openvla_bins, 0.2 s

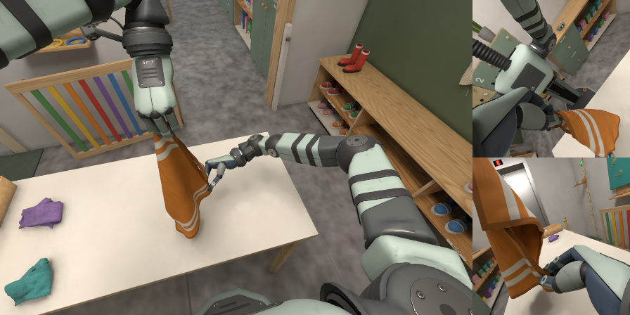R -88 85 634, -36 89 -27, -92 -31 22, 0, tips 13 29 105, 18 42 106, 4 42 106, -11 41 102. L -127 -49 365, -2 52 85, -18 -84 51, 0, tips 12 -35 105, 18 -43 106, 2 -42 106, -11 -38 102. Base. Head -15 52. Camera 693, 0 -61 -79

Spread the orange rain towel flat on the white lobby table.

128 128 128 128 128 128 0 128 130 127 128 128 128 128 129 127 128 128 128 128 128 128 128 128 128 0 128 128 128 128 128 128 128 128 128 128 128 128 128 128 128 128 128
